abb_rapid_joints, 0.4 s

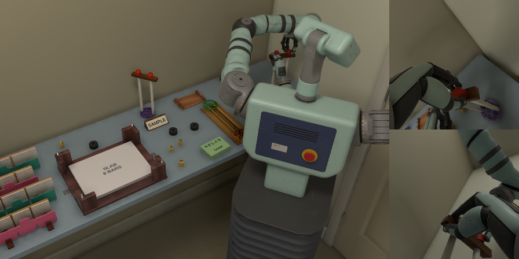R joints 59 -5 -59 56 -91 -58 155, 562 212 198, 82 57 0, 0 0 100, 2, tips 13 29 104, 13 48 106, 6 38 52. L joints 105 40 -85 77 115 -125 156, 600 150 221, 0 0 -100, -54 -84 0, 18, tips 13 -24 105, 20 -53 106, 6 -54 105. Torso joints 252. Base. Camera -1104 -79 1221, 70 28 -66, 37 -93 0
T_ROB_R: MoveAbsJ [59.0,-4.6,-58.8,56.4,-90.8,-58.1,155.3], vmax, fine, tool0;
T_ROB_R: g_MoveTo 1.5;
T_ROB_R: Set_thumb [13.0,28.9,104.1];
T_ROB_R: Set_index [13.3,47.9,106.0];
T_ROB_R: Set_middle [5.7,38.1,52.4];
T_ROB_L: MoveAbsJ [104.9,40.4,-85.4,76.8,115.2,-125.0,156.3], vmax, fine, tool0;
T_ROB_L: g_MoveTo 17.6;
T_ROB_L: Set_thumb [12.5,-23.7,104.9];
T_ROB_L: Set_index [20.5,-53.4,105.8];
T_ROB_L: Set_middle [5.6,-54.4,105.3];
Set_torso [251.8];
Set_base [0.0,0.0,0.0];

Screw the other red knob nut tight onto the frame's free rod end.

T_ROB_R: MoveAbsJ [59.0,-4.6,-58.8,56.4,-90.7,-58.0,155.2], vmax, fine, tool0;
T_ROB_R: g_MoveTo 0.0;
T_ROB_R: Set_thumb [17.9,58.1,89.0];
T_ROB_R: Set_index [21.4,14.2,85.1];
T_ROB_R: Set_middle [5.7,38.1,52.2];
T_ROB_L: MoveAbsJ [101.1,44.5,-80.0,83.5,106.2,-119.4,143.2], vmax, fine, tool0;
T_ROB_L: g_MoveTo 2.1;
T_ROB_L: Set_thumb [14.0,-33.0,101.2];
T_ROB_L: Set_index [19.4,-52.5,103.8];
T_ROB_L: Set_middle [5.6,-54.7,103.6];
